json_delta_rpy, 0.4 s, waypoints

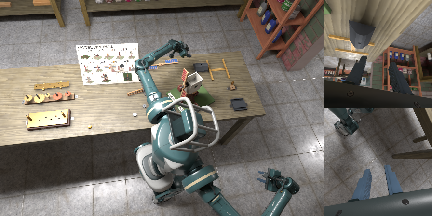R 402 -341 207, 0 44 -90, 59 72 35, 28. L 506 632 159, 71 -3 -70, 16 98 12, 46. Base. Camera -290 -271 1472, 27 38 -88, 89 -45 7

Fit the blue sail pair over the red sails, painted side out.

{"right": {"position": {"x": -0.2, "y": 0.2, "z": 0.0}}, "left": {"position": {"x": -98.0, "y": 54.4, "z": -52.1}, "rotation": {"roll": 1.8, "pitch": 25.8, "yaw": -2.4}}, "base": {"forward": -0.1, "left": 0.0, "turn_left": 0.0}}
